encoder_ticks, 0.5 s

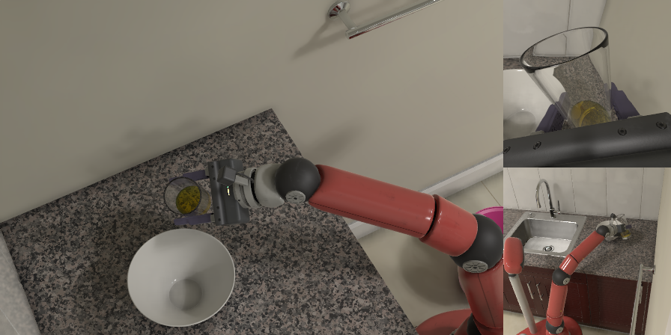R joints -7 11 3 62 7 39 144, 683 121 143, 90 24 -37, 39 -81 44, 62. Torso joints 86. Camera 283 784 1417, 20 -51 -84, -95 -32 -3
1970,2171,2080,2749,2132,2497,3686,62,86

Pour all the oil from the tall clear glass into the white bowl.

1895,2184,2061,2717,1960,2510,3652,52,86
